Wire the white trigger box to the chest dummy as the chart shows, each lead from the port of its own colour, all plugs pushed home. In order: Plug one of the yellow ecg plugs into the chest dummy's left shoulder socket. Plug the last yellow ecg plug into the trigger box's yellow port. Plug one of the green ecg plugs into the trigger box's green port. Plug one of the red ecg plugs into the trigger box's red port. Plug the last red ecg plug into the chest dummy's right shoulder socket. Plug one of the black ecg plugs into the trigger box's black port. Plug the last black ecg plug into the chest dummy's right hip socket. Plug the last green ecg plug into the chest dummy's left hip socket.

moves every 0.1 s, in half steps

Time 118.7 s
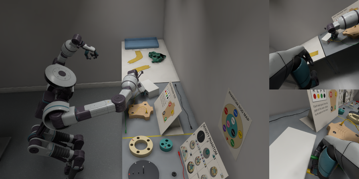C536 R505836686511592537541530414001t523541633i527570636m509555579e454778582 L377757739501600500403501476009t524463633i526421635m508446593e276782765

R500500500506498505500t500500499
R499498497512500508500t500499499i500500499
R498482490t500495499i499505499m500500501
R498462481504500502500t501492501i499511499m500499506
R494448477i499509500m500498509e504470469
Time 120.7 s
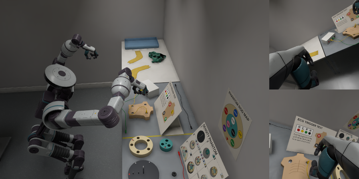C536 R500783610501600508596501473010t524537633i526579636m509555593e444744507 L377757739501600500403501476009t524463633i526421635m508446593e276782765

R532492375483462494500e455528387
R532492375484462492500e447526390
R534496376484462492500e445532395
R536500377482462491500e443534403
R538506376483462494500e441534411
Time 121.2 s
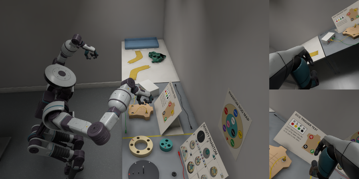C536 R509782576509599493599492510010t524537633i526579636m509555593e431752478 L377757739501600500403501476009t524463633i526421635m508446593e276782765

R542510378483462494500e442540418
R546516380484462492500e444540428
R548522383484462492500e445538435
R552528385486464493500e454538448
R556534390486464493500e462536459
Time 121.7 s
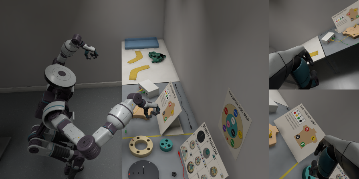C536 R523788544519597483589490545010t524537633i526579636m509555593e417762460 L377757739501600500403501476009t524463633i526421635m508446593e276782765

R560540396486466493500e468534466
R563544404486468493500e479526479
R559546415487472494500
R552542430489476495500
R550542440491478496500
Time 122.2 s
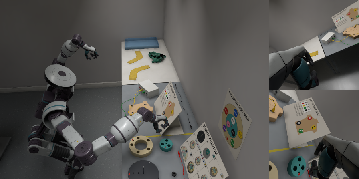C536 R539799521529593479573493568010t524537633i526579636m509555593e412769454 L377757739501600500403501476009t524463633i526421635m508446593e276782765

R551546442492480494500
R553550446492482494500
R554550449491482496500e517512511
R554552453491482496500e522508515
R555554456493482496500
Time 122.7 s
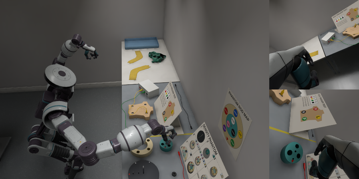C536 R554813507537590478559496580010t524537633i526579636m509555593e416773457 L377757739501600500403501476009t524463633i526421635m508446593e276782765

R555558460493484496500
R557558461494486495500
R555560465493486496500
R556560467493486496500
R550554475495490497500
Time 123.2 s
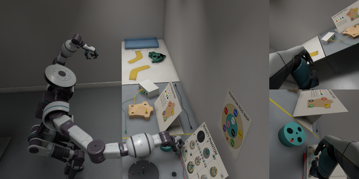C536 R569829497542588478548499588010t524537633i526579636m509555593e426780466 L377757739501600500403501476009t524463633i526421635m508446593e276782765

R540544482495492497500
R522524491e519506520
R506508496
hold
R498498499
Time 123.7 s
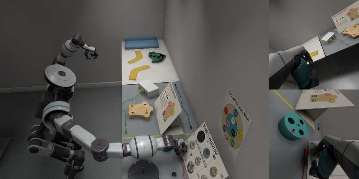C536 R573833495543587478545500589010t524537633i526579636m509555593e431782471 L377757739501600500403501476009t524463633i526421635m508446593e276782765

hold
hold
hold
hold
R495510502
R490524502
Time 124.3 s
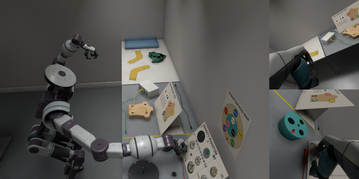C536 R573834495543587478545500589010t524537633i526579636m509555593e430783470 L377757739501600500403501476009t524463633i526421635m508446593e276782765

R488530501
R489528504
R487524503502500501500
R484522501504502502500
R479514498505504504500
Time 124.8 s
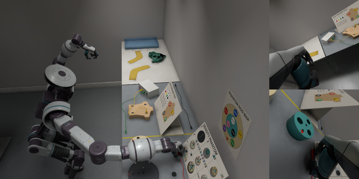C536 R569841496543588478546500589010t524537633i526579636m509555593e427785467 L377757739501600500403501476009t524463633i526421635m508446593e276782765

R473504496504506506500
R471500495503506508500
R471500495505506509500e481488484
R473500496505506509500
R476498495505508507500
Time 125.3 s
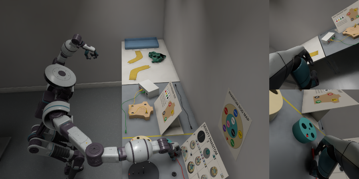C536 R562841495536591479551500586010t524537633i526579636m509555593e423784462 L377757739501600500403501476009t524463633i526421635m508446593e276782765

R485484495507514508500
R495466497508520511500
R502456496513528515500
R504456495520534519500
R504470493528536520500
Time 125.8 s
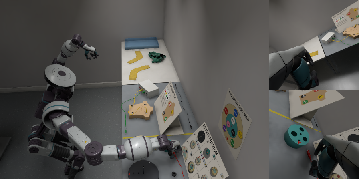C536 R559833494520597484569498573010t524537633i526579636m509555593e423780463 L377757739501600500403501476009t524463633i526421635m508446593e276782765

R503486490532536520500e513494511
R501496489535536519500e508494506
R503496490535536519500
R503494490535534519500
R500496491535534519500
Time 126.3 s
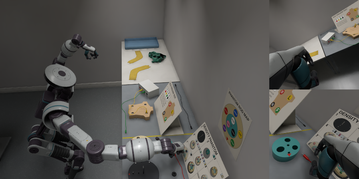C536 R559831492500599512590494544010t524537633i526579636m509555593e425779465 L377757739501600500403501476009t524463633i526421635m508446593e276782765

R498498490531532518500
R498500490528528516500
R499500493522522511500
R500500496516516508500
R501498498509510504500
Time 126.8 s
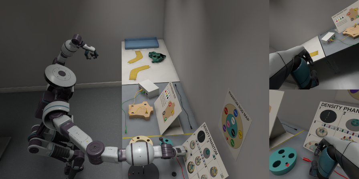C536 R558830491493593536598499521010t524537633i526579636m509555593e425781464 L377757739501600500403501476009t524463633i526421635m508446593e276782765

R500500500
hold
hold
hold
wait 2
R502514514508500502500
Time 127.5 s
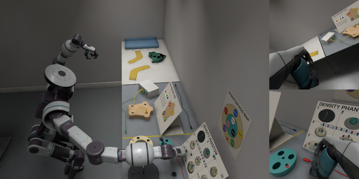C536 R558830491493593537598499519010t524537633i526579636m509555593e425781464 L377757739501600500403501476009t524463633i526421635m508446593e276782765

R502530528516500503500
R503540530518500504500
R503540526518502504500e505520507
R501534521513502502500
R500526513506500501500
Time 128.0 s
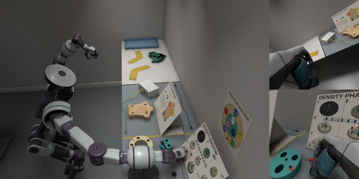C536 R559839499491586549598500518010t524537633i526579636m509555593e426787466 L377757739501600500403501476009t524463633i526421635m508446593e276782765

R498524508
R499524506
hold
R500506500
hold
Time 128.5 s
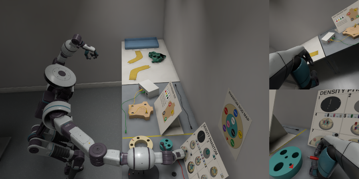C536 R559843500491586550598500518009t525537633i526579636m509555593e427789466 L377757739501600500403501476009t524463633i526421635m508446593e276782765

hold
Rt499501501i500498500
Rt499504501i500495500
Rt499504500i500495500
Ri501495500
Rt500503500i501495500
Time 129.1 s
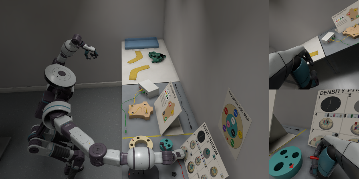C536 R559843500491586550598500518003t525541633i527573636m509555593e427789466 L377757739501600500403501476009t524463633i526421635m508446593e276782765

Ri501495500
Rt499503500i500495500
Rt499504500i500498500
Rt499501499i500499499
Rt500502498i501497497m500500498
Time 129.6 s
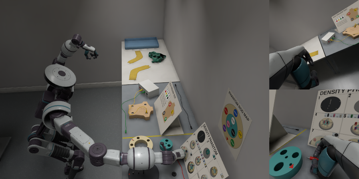C536 R559843500491586550598500518000t525543633i527570636m509555593e427789466 L377757739501600500403501476009t524463633i526421635m508446593e276782765

Rt500504498i501495497m500499496
R500504500
Rt500505498i501495498m500500496
Rm500500496
Rm500500496
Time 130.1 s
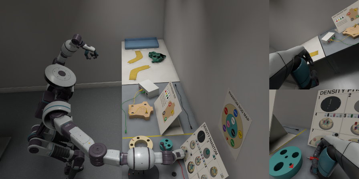C536 R559843500491586550598500518000t525543633i528569635m509554586e426789466 L377757739501600500403501476009t524463633i526421635m508446593e276782765

Rm500500496
Rm500500496
hold
Rm500500496
hold
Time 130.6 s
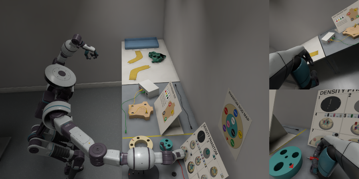C536 R559843500491586550598500518000t525543632i528569635m509554580e426789466 L377757739501600500403501476009t524463633i526421635m508446593e276782765

hold
R500498500m500502499
R500490500
R502482501
R504478502t500502499i500497499
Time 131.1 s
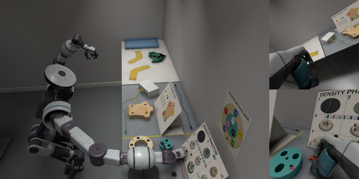C536 R559840500491586550598500518000t524543633i528569635m509556579e426788466 L377757739501600500403501476009t524463633i526421635m508446593e276782765

R506474501t500502500m500499502
R506470501i500498499m500499503
R506470501m500499504
R507474499
R505484498
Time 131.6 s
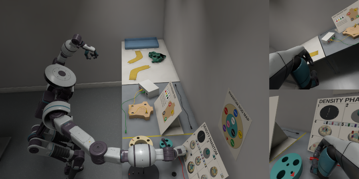C536 R561833500491586550598500518000t524543633i527569635m509555583e428786468 L377757739501600500403501476009t524463633i526421635m508446593e276782765

hold
hold
hold
R502470492501504494500t501504498i501496498e485484486
R504438482501506485500t501507497i501494497m500500499e479476474
R507406472501508476500t501508496i501493496m500500498e469476467
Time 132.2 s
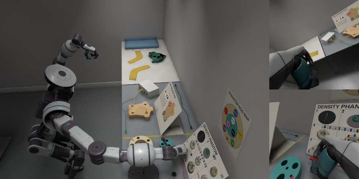C536 R562827498496586551599495516000t524543633i527569635m509555583e426783465 L378757739501600500403501476009t524463633i526421635m508446593e276782765

R507392468500510473500t501507497i501494497m500501497e466474465
R507382463501512471500m500501497e459476465
R506382465501512471500e464480469
R507382468499510470500t501508497i501492496e466478474
R507382468499510470500t501507497i501493496m500500499e470478479
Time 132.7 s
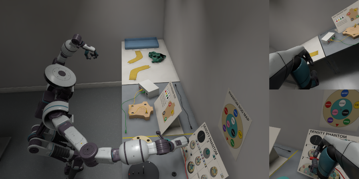C536 R565796489524584549595469507000t525544633i527569636m509556579e417776457 L377757739501600500403501476009t524463633i526421635m508446593e276782765

R505386467498510472500e473480482
R502388468497510474500t501506497
R501388471495510473500
R501388471495512473500
R502388470495512473500t501507497e486476493
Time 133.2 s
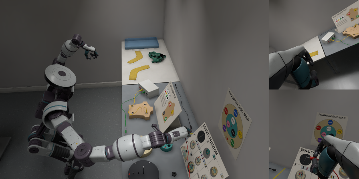C536 R567765480548576543585447499000t525543633i527569636m509556578e412772454 L377757739501600500403501476009t524463633i526421635m508446593e276782765

R501388471494510475500t501508496i502491495
R500388473494510475500t501510495i502490494
R499390475494510475500t501508496i502491495
R499388475494510472500t501510495i502490494
R498388477494510472500t501511494i502489493e500472504
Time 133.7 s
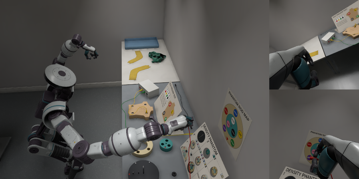C536 R568734473568564534570428496000t525544633i527569636m509556578e411766454 L377757739501600500403501476009t524463633i526421635m508446593e276782765

R496390480495508473500t502513494i503487493
R493386483495506473500t502514493i503486492
R494390486495506473500
R494388490496504471500t502515492i498485490
R491388496497500470500i496485490e519480520
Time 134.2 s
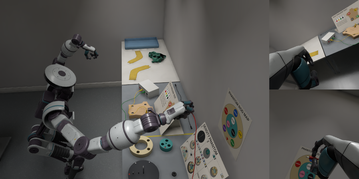C536 R567702468584547528550413496000t524544633i531568636m509556578e414760458 L377757739501600500403501476009t524463633i526421635m508446593e276782765

R487388503497498470500e522482524
R484388510500494469500e528486529
R483394521500490469500t503514493i501486492e534486535
R476400531502488470500t503515492i501485491
R468406542502486470500
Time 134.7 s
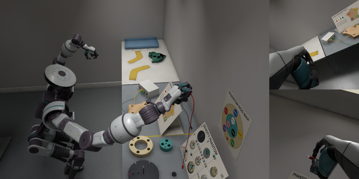C536 R563672472591523534524403499000t525544633i530568636m509556578e421755466 L377757739501600500403501476009t524463633i526421635m508446593e276782765

R454416553501488471500
R442428563501492476500
R428442569501494480500e474514472
R420452577501496485500
R421466575501498489500
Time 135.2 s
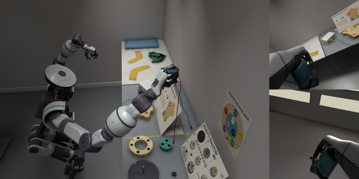C536 R547653489592504540504400500000t524544633i527568636m509556578e419757462 L377757739501600500403501476009t524463633i526421635m508446593e277782765

R427476571499498493500
R437486560498500495500e452490465
R454492544500500496500e461488474
R466496532e473488482
R471498528
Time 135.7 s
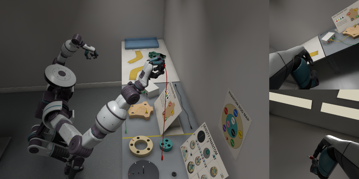C536 R532648503592499540499400500000t524544633i527568636m509556578e407753454 L377757739501600500403501476009t524463633i526421635m508446593e276782765

R472500531500500500500t504514494i503487492
R472500531
R471500532t502509496i500491494m500500499
R453498546499502497500t501507497i497492495
R432498560499504497500
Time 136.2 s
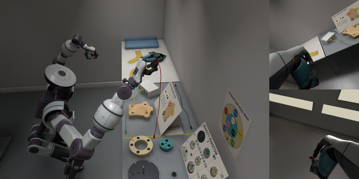C536 R523648513592499539499400500000t525544634i527568636m509556578e408759453 L377757739501600500403501476009t524463633i526421635m508446593e276782765

R420498572501504498500t502509495i501491494m500500501
R417498584501504498500t502511494i502489493e508520502
R416500595500504500500t503513494i503488493e512504508
R419500601500504500500t503514493i503487492e519494516
R427500604t503515492i503485491
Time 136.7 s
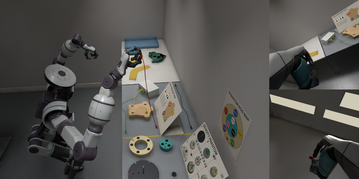C536 R500648535594497535497400499000t526544633i531568636m509556579e412764455 L377757739501600500403501476009t524463633i526421635m508446593e276782765

R433502610497502501500i500484489
R438502612i500485490e541476540
R442502614499500502500e543468548
R449502613e547468554
R455502614499498502500e550466562
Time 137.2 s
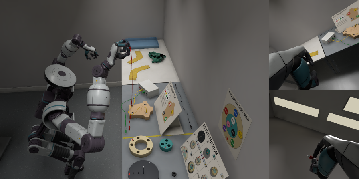C536 R484648565594498534498400500000t526544633i528568636m509556579e423758467 L377757739501600500403501476009t524463633i526421635m508446593e276782765

R464502614499496502500e550466567
R467502613e549464573
R471504613501496503500e548464579
R474504616500496504500t502513494i502486491e546464583
R478502618498496504500e544464588
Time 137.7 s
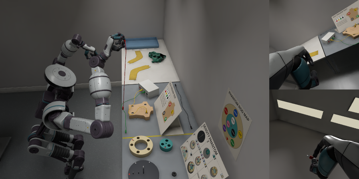C536 R475649596593501538501400500000t526545633i528568636m509556579e436748487 L377757739501600500403501476009t524463633i526421635m508446593e276782765

R482502618499496502500t502514493i503485490e538464590
R488504616499494502500e537472594
R490504615501494503500t502513494i503486491e533474596
R492504616500494504500t501514493i503485490e527472595
R492502616498494504500t501510495i502488492e522474596
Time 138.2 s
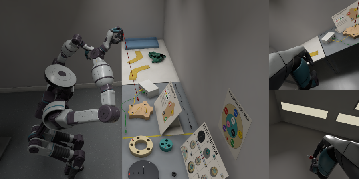C536 R471650628591504542504400500000t526545633i528568637m509556579e445740513 L377757739500600500403501476009t524463633i526421635m508446593e276782765

R494504617499494502500t501511495e520480596
R496506616501494503500t501510496e515482596
R496506616501492503500t502511495e511484597
R495506615501492503500t502513494i503486491e506486597
R494506617501494503500t502514494i504485490e503488599
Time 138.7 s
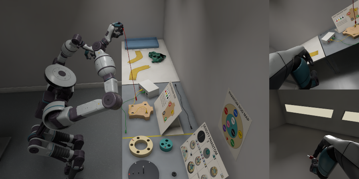C536 R470651660588507548507400501000t526544633i527568636m509556579e449735539 L377757739500600500403501476009t524463633i526421635m508446593e276782765

R494506617499494502500e499490602
R495508615499494502500e495492596
R495510611e492494590
R496508598502496501500e488494583
R495506582502496501500e489498568
